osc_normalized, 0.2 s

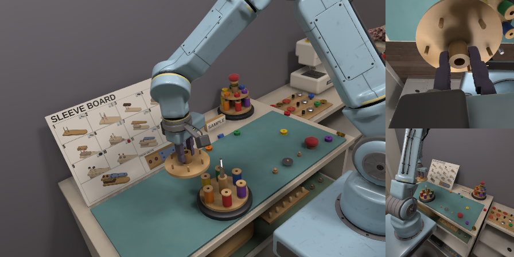R 399 291 206, 0 0 -100, 24 -97 0, 24. Camera -135 595 645, 72 -47 -51, -60 -79 -12

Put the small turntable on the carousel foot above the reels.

[-0.028, -0.021, 0.001, 0.000, 0.000, 0.000, 1.00]
